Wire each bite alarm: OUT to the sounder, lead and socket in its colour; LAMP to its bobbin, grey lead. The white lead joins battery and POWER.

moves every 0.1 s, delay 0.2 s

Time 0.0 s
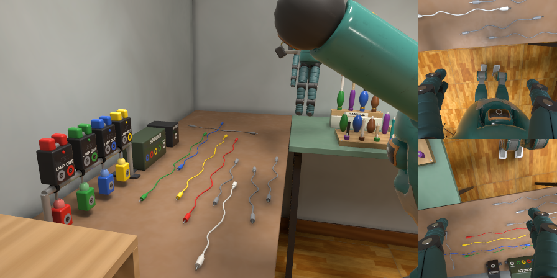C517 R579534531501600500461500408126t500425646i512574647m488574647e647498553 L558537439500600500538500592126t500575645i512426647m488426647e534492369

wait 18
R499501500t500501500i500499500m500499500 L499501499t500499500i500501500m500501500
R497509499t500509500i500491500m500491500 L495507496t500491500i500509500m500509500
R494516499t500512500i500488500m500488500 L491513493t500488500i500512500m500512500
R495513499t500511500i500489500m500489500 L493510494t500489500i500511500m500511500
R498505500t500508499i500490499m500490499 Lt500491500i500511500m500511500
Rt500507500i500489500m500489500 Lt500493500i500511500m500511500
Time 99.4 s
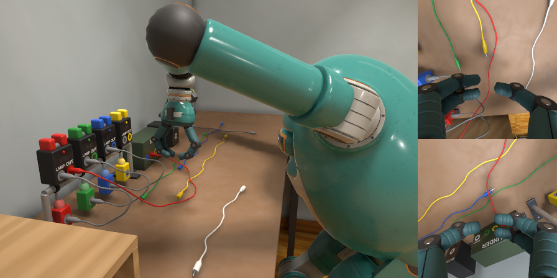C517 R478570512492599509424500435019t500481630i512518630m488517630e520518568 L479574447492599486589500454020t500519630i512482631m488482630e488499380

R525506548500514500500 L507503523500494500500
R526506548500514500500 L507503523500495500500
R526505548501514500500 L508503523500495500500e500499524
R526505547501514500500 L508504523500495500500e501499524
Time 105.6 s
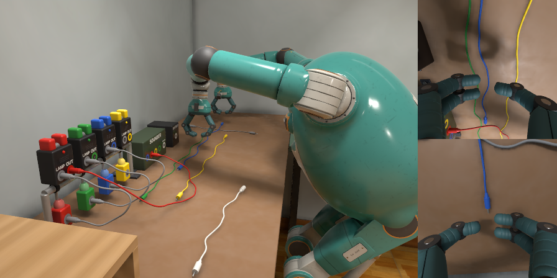C517 R522593660504599515404500527019t500481630i512518630m488517630e592521638 L491591553495599485595500468020t500519630i512482631m488482630e500516488

R498519493
R499515497
R500511500
R500508500
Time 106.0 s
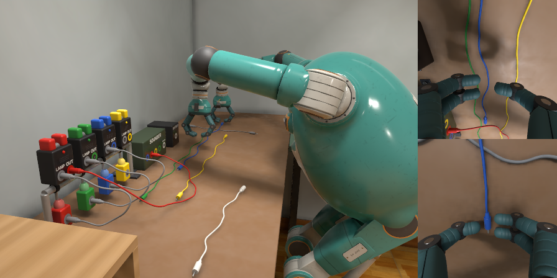C517 R520602656504599516402500522019t500481630i512518630m488517630e590524638 L491591553495599485595500468020t500519630i512482631m488482630e500516488

R500504500
hold
Ri500500501
hold
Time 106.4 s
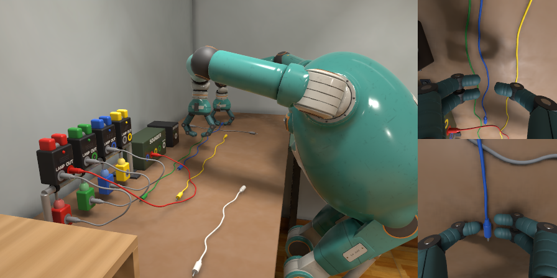C517 R520606656503599516402500522019t500481630i512517630m488517630e589525638 L491591552495599485595500468020t500519630i512482631m488482630e500516488

Rt500504500i500497501m500496500
Rt500505500i500496501m500495500
Ri500496501
Rt500504500i500496501m500495500
Rt500503500i500496501m500495500
Rt500503500i500496501m500495500
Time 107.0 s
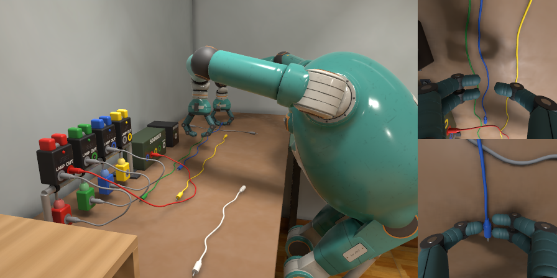C517 R520606655503599516402500522011t500486630i512514630m488513630e589525638 L491591552495599485595500468020t500519630i512482631m488482630e500516488

Rt500498500i500496501m500501500
Rt500500499i500500501m500499499
Rt500508495i500495497m500493496
Rt500517489i500489493m500486492
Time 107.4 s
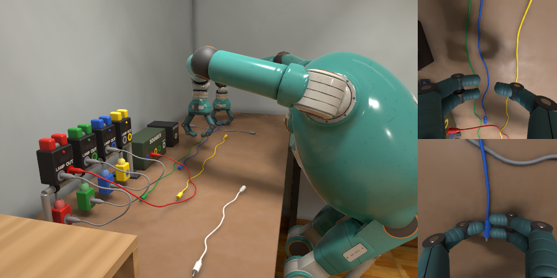C517 R520605655503599516402500522006t500487630i512510630m488511631e589525638 L491591552495599485595500468020t500519630i512482631m488482630e500516488

R500501500t500521484i500484489m500482488
R500494497i500484490m500482489 L500499501
R500485497m500481489e502492499 L500499502
R505479507t500518487i500487493m500483491e507488499 L501498503
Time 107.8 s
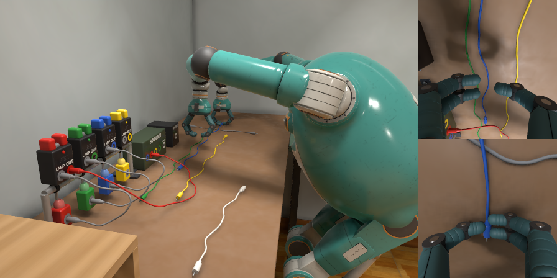C517 R521606655503599516402500522004t500489629i512509629m488510630e589525638 L491591552495599485595500468020t500519630i512482631m488482630e500516488

R511479519500502500500t500515489i500489494m500485492 L501498503
R518486534499504500500t500516489 L501498503
R521493544499504500500 L501499503
R523497549500504500500 L501498503
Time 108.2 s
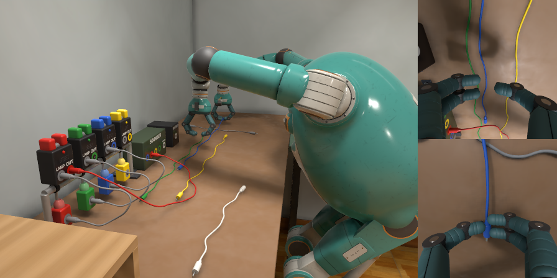C517 R523598658504599516403500523003t500489630i512508630m488510631e592521638 L491590554495599485595500468020t500519630i512482631m488482630e500516489

R524498549501504500500 L501497504
R524498549501504500500 L501497504
R523498548500504500500 L501498504
R522499547500504500500 L501498504
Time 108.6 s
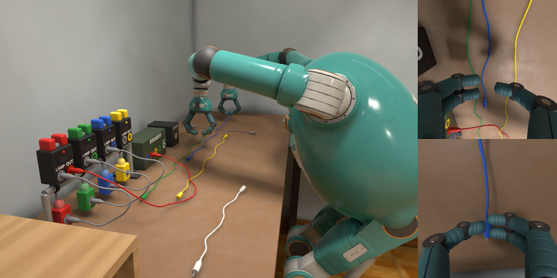C517 R533596678505599515404500529003t500489630i512508630m488510631e596521638 L492589555495599485595500468020t500519630i512482631m488482630e501516490

R521499544500504500500 L501498504
R518499537501503500500 L501498504
R513499528501502500500t500517488i500487493m500484491 L500498503
R507499516t500516489i500488493m500485491
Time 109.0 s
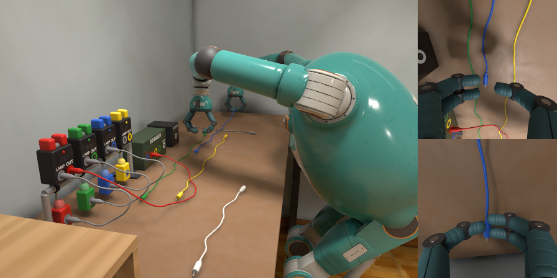C517 R542596698506599514406500535003t500489630i512508630m488510631e592524638 L492588557495599485595500468020t500519630i512482631m488482630e502516492

hold
L501500500
R500500500
hold
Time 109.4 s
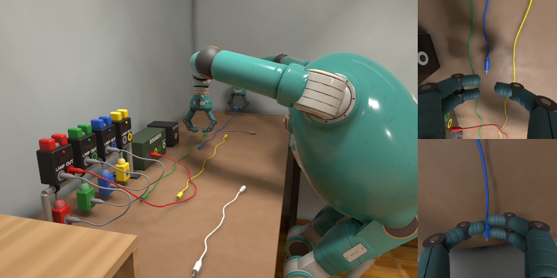C517 R546595705506599514407500536003t500489630i512508630m488510631e588527638 L492588557495599485595500468020t500519630i512482631m488482630e503516493

L500502501
L500513503
L500526505
L500531506e504516509
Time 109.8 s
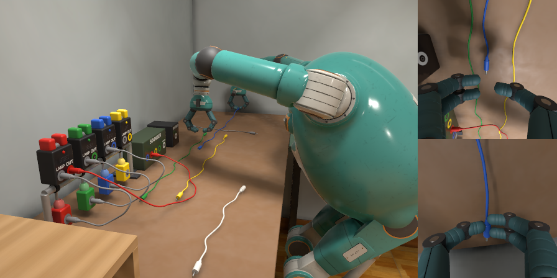C517 R546595705506599515407500536003t500489630i512508630m488510631e588527638 L493588558495599485595500468020t500519630i512482631m488482630e503516493

L499529505500500501500
L499523504
L500518502
L500512501
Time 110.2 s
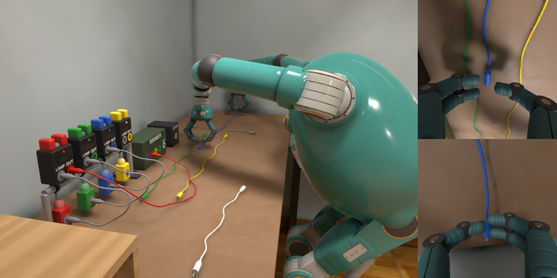C517 R546595705506599515407500536003t500489630i512508630m488510631e588527638 L493599560495599485595500468020t500519630i512482631m488482630e504523496

L500509500
L500505500
Li500500501
hold
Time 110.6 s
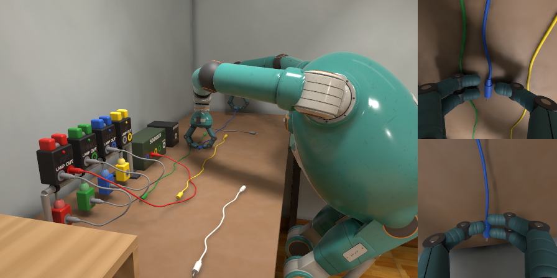C517 R546595705506599515407500536003t500489630i512508630m488510631e588527638 L492605560494599485595501468019t500519630i512483630m488482630e505527497

hold
Lt500495500i500504501m500505500
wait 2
Lt500497500i500503501m500505500
L501502499t500497500i500503501m500505500
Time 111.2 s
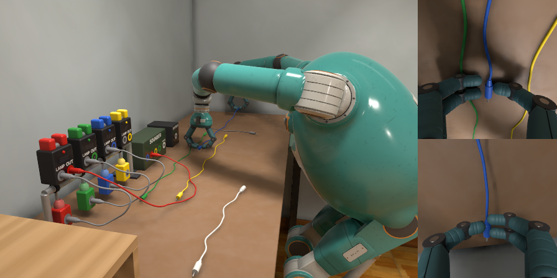C517 R546595705506599515407500536003t500489630i512508630m488510631e588527638 L492605560494599485595501468013t500516629i512485629m488485630e504527497

Li500503501
Lt500502500i500503501m500499500
Lt500501500i500499501m500501500
Lt500493495i500504498m500507496
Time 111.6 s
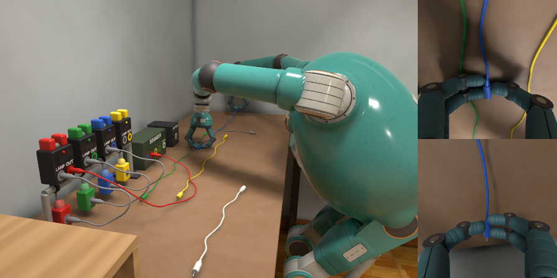C517 R546595705506599515407500536003t500489630i512508630m488510631e588527638 L492605560494599485595501468007t500513629i512488629m488489631e504527497

Lt500484490i500510495m500514492
Lt500479485i500515491m500518488
Lt500481486m500517489
R499500496500499500500 L501498501t500481486i500515492
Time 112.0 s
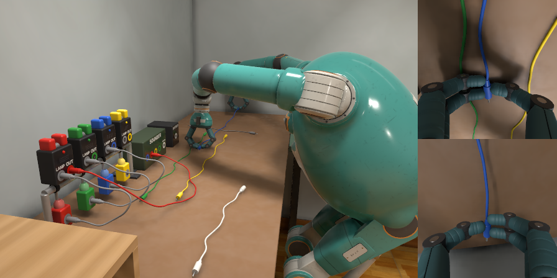C517 R546595705506599515407500536003t500489630i512508630m488510631e588527638 L492606560494599485595501468005t500512628i512490628m488490630e504527497

R497499487499497499500 L502493502m500518489
R495498476499494499500 L502486503500501500500t500482487i500513493m500517490
R492497464499490499500 L502480502500502500500t500485490i500511495m500515493
R490496455499488498500 L502478496500505500500t500486491i500510495m500514493
